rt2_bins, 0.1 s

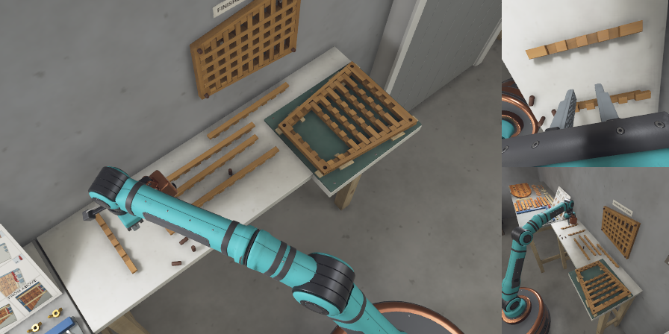R 881 316 95, 0 0 -100, 99 -12 0, 31. Camera 268 433 1419, 33 -32 -89, -70 -71 -1

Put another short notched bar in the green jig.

0 131 141 125 128 128 128 183
